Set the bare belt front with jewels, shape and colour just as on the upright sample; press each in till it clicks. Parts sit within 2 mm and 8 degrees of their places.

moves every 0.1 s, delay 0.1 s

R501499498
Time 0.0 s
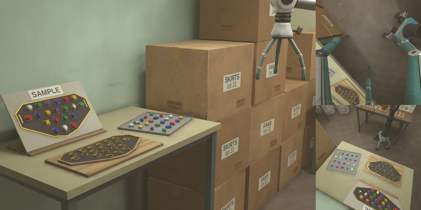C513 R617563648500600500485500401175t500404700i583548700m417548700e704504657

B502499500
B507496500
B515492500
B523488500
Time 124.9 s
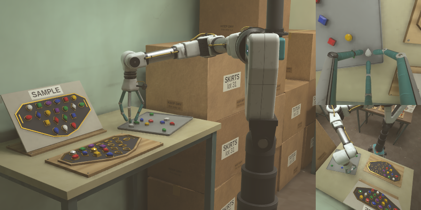C513 R467631730500600500411500454033t500476699i520511699m480512699e558541729

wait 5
R501498498
hold
hold
hold
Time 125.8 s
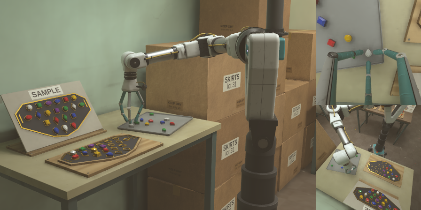C513 R467631730500600500410500456033t500476699i520511699m480512699e558541729

R501504499
R501510499
R501514499
R500512499
R500508499
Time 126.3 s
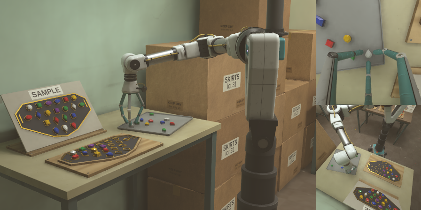C513 R467634730500600500410500456033t500476699i520511699m480512699e558542729

hold
R501500498
hold
hold
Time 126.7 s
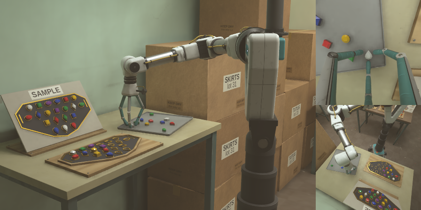C513 R467636730500600500410500456033t500476699i520511699m480512699e557543729

hold
Rt500504500i496498500m504498500
Rt500510500i491495500m509495500
Rt500511500i490494500m510494500
Rt500501500i498499500m502499500
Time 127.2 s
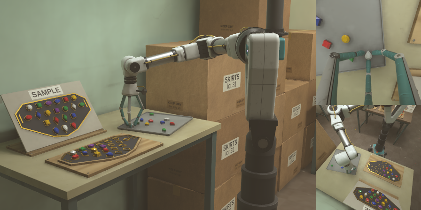C513 R467636730500600500410500456020t500483699i514508699m485509699e557543729

Rt500503498i494497497m506496497
Rt500505497i492496496m508495496
Rt500507498i492495497
hold
Rm507496498
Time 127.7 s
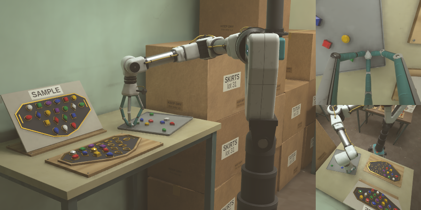C513 R467636730500600500410500456017t500484698i513507699m487507699e557543729

hold
hold
R501486499
R501474496
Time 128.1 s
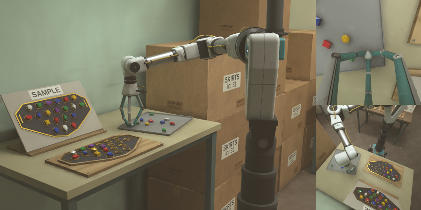C513 R467636730500600500410500456017t500484699i513507699m487508699e557543729

R500467482
R499469465
R498477446500501500500
R497486432e488497496
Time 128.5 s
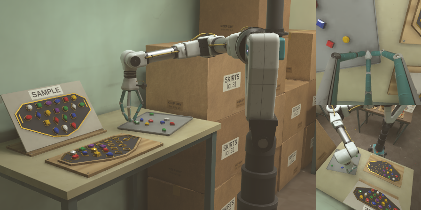C513 R467628725500600500410500456017t500484699i513507699m487508699e558541729

R497494424500502499500
R496497420
R496498419500502500500
R497499418
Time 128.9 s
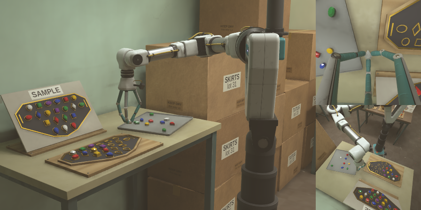C513 R465625702500600500410500457017t500484699i513507699m487508699e553541727

R497499418500502500500e467506483
R496499418e464505480
R496499419
R497499419499501500500
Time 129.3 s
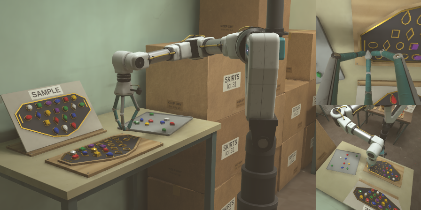C513 R463625676500600501409500459017t500484699i513507699m487508699e542543722

R497499419499502500500
R497499420e459507467
R497503427499502500500
R497507437
